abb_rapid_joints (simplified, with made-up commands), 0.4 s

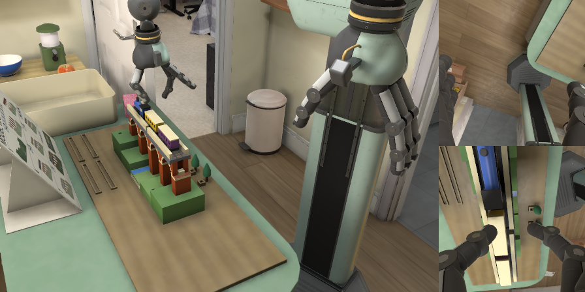R joints 109 75 -121 128 -76 -1 -19, 370 -355 243, -3 5 -100, -94 33 5, 34, tips 0 -26 145, 23 102 129, 0 26 146, -23 101 131. L joints 134 32 -132 95 -72 34 -126, 562 253 444, 0 0 -100, 0 -100 0, 126, tips 0 76 145, 23 -74 147, 0 -74 147, -23 -74 147. Torso joints 885. Base. Camera 1055 432 729, -66 -54 -53, -65 76 2
T_ROB_R: MoveAbsJ [108.8,74.8,-121.4,127.6,-75.7,-1.1,-19.4], v10, fine, tool0;
T_ROB_R: g_MoveTo 34.3;
T_ROB_R: Set_thumb [0.0,-26.5,144.8];
T_ROB_R: Set_index [23.0,102.3,129.3];
T_ROB_R: Set_middle [0.0,25.5,146.3];
T_ROB_R: Set_ring [-23.0,100.7,131.0];
T_ROB_L: MoveAbsJ [133.6,32.2,-131.7,94.6,-72.1,34.3,-125.7], v10, fine, tool0;
T_ROB_L: g_MoveTo 126.1;
T_ROB_L: Set_thumb [0.0,75.7,144.9];
T_ROB_L: Set_index [23.0,-74.1,146.5];
T_ROB_L: Set_middle [0.0,-74.1,146.5];
T_ROB_L: Set_ring [-23.0,-74.1,146.5];
Set_torso [885.3];
Set_base [0.0,0.0,0.0];

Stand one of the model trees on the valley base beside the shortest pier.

T_ROB_R: MoveAbsJ [100.3,70.9,-119.8,135.5,-63.8,-7.5,-10.1], v300, fine, tool0;
T_ROB_R: g_MoveTo 34.8;
T_ROB_R: Set_thumb [0.0,-26.9,144.9];
T_ROB_R: Set_index [23.0,102.3,129.9];
T_ROB_R: Set_ring [-23.0,103.0,128.7];
T_ROB_L: MoveAbsJ [133.5,32.2,-131.7,94.5,-72.1,34.3,-125.7], v10, fine, tool0;
Set_base [0.2,-0.1,0.0];
